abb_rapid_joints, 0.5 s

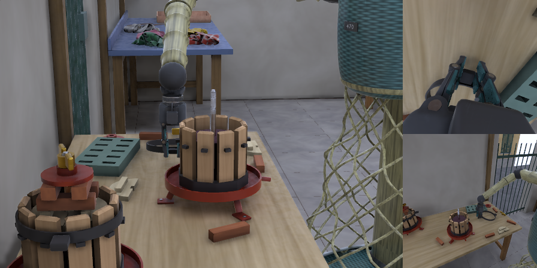R joints 91 41 58 102 -96 -56 -1, 718 -183 775, 4 5 -100, 89 -45 1, 28. Torso joints 717. Base. Camera 1420 1437 1363, -42 -86 -29, -90 44 0
MoveAbsJ [91.4,41.1,57.9,101.6,-96.4,-55.6,-1.1], vmax, fine, tool0;
g_MoveTo 27.7;
Set_torso [716.8];
Set_base [0.0,0.0,0.0];

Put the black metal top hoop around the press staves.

MoveAbsJ [97.3,49.7,63.1,109.4,-91.8,-55.9,-4.4], vmax, fine, tool0;
g_MoveTo 0.3;
Set_torso [723.8];
